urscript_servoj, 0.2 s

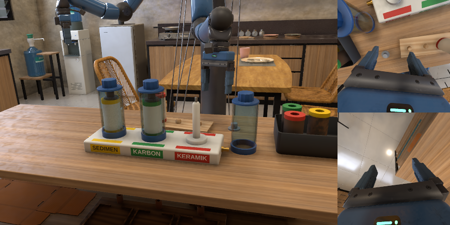R joints -7 35 79 0 -114 7, 620 -150 294, 0 0 -100, 0 100 0, 94. L joints 71 4 101 4 -99 137, 224 592 162, 10 8 -99, 46 -89 -2, 78. Torso joints 830. Base. Camera 733 1419 409, -35 -88 -32, -92 39 -4
servoj([-0.1217, 0.6162, 1.3801, -0.0008, -1.9965, 0.1214]) # right
rq_move(0) # right
servoj([1.2456, 0.0718, 1.7659, 0.0725, -1.7291, 2.3845]) # left
rq_move(44) # left
set_torso([0.830])
set_base([0.000, 0.000, 0.0000])

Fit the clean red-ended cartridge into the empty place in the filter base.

servoj([1.1145, 0.0138, 1.8323, 0.0489, -1.7605, 2.4685]) # left
set_base([0.000, 0.000, 0.0001])
